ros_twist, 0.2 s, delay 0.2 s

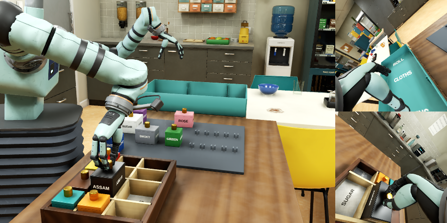R 317 -590 114, -1 -1 -100, -64 -77 1, 11, tips 11 27 105, 19 50 106, 4 50 106. L 565 242 240, 0 0 -100, -100 0 0, 81, tips 13 10 103, 18 -89 104, 3 -90 105. Base. Camera 357 -1286 438, 12 95 -28, 99 -12 1

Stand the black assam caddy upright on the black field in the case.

right_twist: {linear: {x: 0.003, y: -0.001, z: -0.054}, angular: {x: 0.00, y: 0.00, z: 0.00}}
right_gripper: {position: 0.000}
right_thumb: {thumb_x: 0.000, thumb_y: 0.000, thumb_z: 0.000}
right_index: {index_x: 0.000, index_y: 0.000, index_z: 0.000}
right_middle: {middle_x: 0.000, middle_y: 0.000, middle_z: 0.000}
left_twist: {linear: {x: 0.000, y: 0.000, z: 0.000}, angular: {x: 0.00, y: 0.00, z: 0.00}}
left_gripper: {position: 0.081}
left_thumb: {thumb_x: 0.000, thumb_y: 0.000, thumb_z: 0.000}
left_index: {index_x: 0.000, index_y: 0.000, index_z: 0.000}
left_middle: {middle_x: 0.000, middle_y: 0.000, middle_z: 0.000}
cmd_vel: {linear: {x: 0.000, y: 0.000}, angular: {z: 0.00}}
